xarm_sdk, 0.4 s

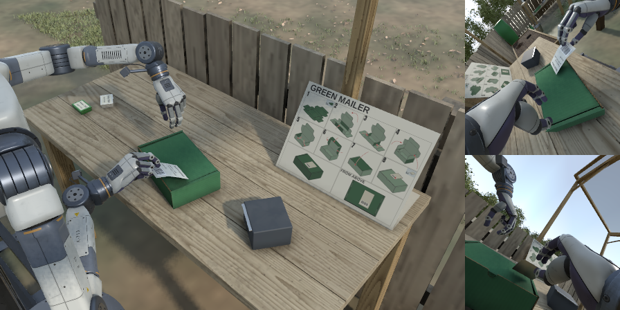R 399 -86 145, 86 -3 -50, 50 -1 86, 16, tips 16 31 125, 23 61 125, 6 61 126, -10 40 66, -21 39 60. L 554 75 154, 0 0 -100, -2 100 0, 34, tips 15 -22 125, 24 -71 125, 6 -72 126, -10 -40 66, -22 -39 60. Base. Camera 28 -958 956, 46 61 -64, 80 -61 -1
right.set_servo_cartesian([399.1, -86.2, 145.4, 120.3, 0.0, 88.4])
right.set_gripper_position(139)
right.move_thumb(15.7, 30.6, 124.9)
right.move_index(23.4, 61.3, 125.5)
right.move_middle(6.5, 61.4, 125.6)
right.move_ring(-9.7, 40.1, 65.9)
right.move_little(-21.1, 38.8, 59.7)
left.set_servo_cartesian([553.7, 75.4, 153.8, -179.7, -0.1, -179.0])
left.set_gripper_position(303)
left.move_thumb(15.2, -22.1, 124.6)
left.move_index(23.5, -70.9, 125.1)
left.move_middle(6.0, -71.6, 125.8)
left.move_ring(-9.6, -40.4, 66.1)
left.move_little(-21.6, -39.2, 59.5)
base.move(0.0, 0.0, 0.0)

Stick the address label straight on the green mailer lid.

right.set_servo_cartesian([402.6, -86.5, 153.6, 120.2, 0.0, 88.4])
right.set_gripper_position(136)
right.move_thumb(15.2, 30.6, 123.9)
right.move_index(23.5, 61.8, 125.4)
right.move_middle(7.2, 61.5, 125.6)
right.move_ring(-9.8, 40.0, 65.8)
right.move_little(-20.8, 38.8, 59.7)
left.set_servo_cartesian([561.4, 87.2, 157.8, -179.9, -0.1, -179.0])
left.move_thumb(15.3, -22.0, 124.5)
left.move_index(23.5, -71.0, 125.1)
left.move_middle(6.2, -71.5, 125.6)
left.move_ring(-9.6, -40.5, 66.1)
left.move_little(-21.4, -39.1, 58.7)
